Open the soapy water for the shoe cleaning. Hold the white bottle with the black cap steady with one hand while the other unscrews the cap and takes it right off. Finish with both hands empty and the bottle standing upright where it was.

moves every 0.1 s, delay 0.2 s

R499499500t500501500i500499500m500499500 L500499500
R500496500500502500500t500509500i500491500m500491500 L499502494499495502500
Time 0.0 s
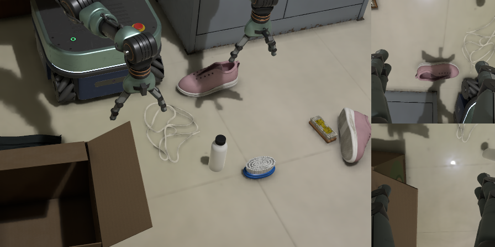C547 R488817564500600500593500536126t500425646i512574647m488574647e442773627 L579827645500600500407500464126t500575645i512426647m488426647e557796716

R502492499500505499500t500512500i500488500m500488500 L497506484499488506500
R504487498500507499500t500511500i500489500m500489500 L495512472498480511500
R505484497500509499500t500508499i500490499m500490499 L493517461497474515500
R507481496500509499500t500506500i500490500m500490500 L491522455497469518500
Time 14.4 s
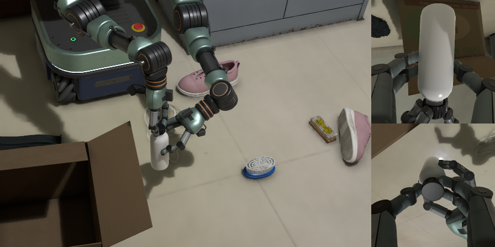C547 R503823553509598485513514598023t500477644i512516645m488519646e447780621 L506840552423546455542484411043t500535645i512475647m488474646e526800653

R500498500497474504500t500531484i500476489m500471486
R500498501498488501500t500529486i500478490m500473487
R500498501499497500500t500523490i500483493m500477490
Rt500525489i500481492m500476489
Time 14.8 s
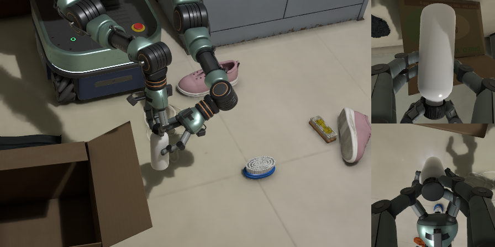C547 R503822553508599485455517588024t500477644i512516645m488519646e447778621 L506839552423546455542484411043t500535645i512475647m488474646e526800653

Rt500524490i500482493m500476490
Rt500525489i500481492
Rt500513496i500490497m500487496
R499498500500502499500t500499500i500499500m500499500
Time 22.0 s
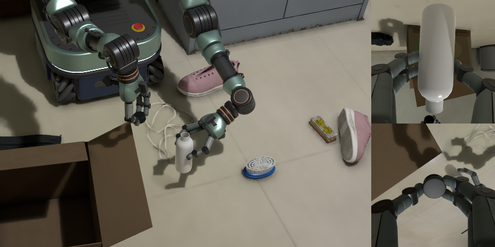C547 R488810551523597499540492591024t500480644i512521646m488519646e437783614 L527862567426546451551491414043t500535645i512475647m488474646e536810663

R471508492518542492500 L538524529504489501500
R472511494518541493500 L535521529503489501500
R472513495519540495500 L531518529502489501500
R472515497521540496500 L524520527501490501500
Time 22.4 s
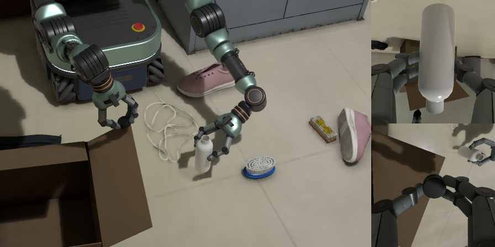C547 R477812547536593504582466546024t500480644i512521646m488519646e426791611 L544874578433548444563498422043t500535645i512475646m488475645e542816672

R474515500521539497500 L516519521500493500500
R474515501521538499500 L509517513500496500500
R476514502521535500500 L503513506
R479515503519530501500 L499508501
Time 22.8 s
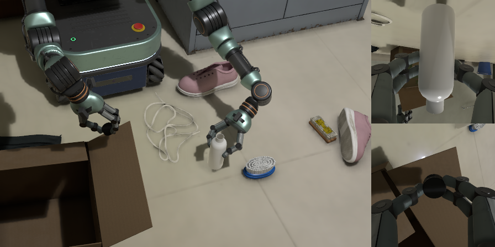C547 R466819546545589507588457482024t500480644i512521646m488519646e415799610 L555883589440549436573501432043t500536645i512475646m488475645e545823684

R483518504517526501500 L499503500
R489520503512518501500 L500500501
R494522502508512501500
R499518502504506501500
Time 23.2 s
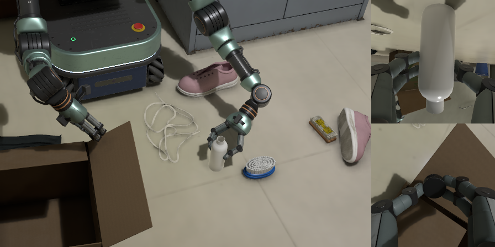C547 R457825547548587510569469435024t500480644i512521646m488519646e407805611 L556888590441548435574501433043t500535645i512475646m488475645e545821682

R501513502501503500500
R501506501
R500501500500500500500
hold
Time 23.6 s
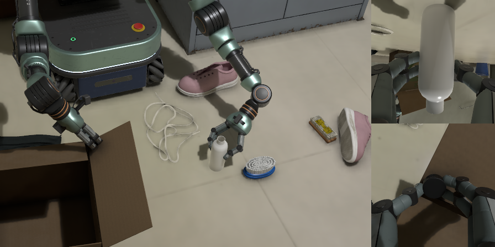C547 R456834548549586511561475425024t500480644i512521646m488519646e406809613 L556888590441549435574501433043t500535645i512475646m488475645e545821682

hold
R500498501
hold
Rt500517494i500485495m500487496 L499500500t500481496i500516495m500514496
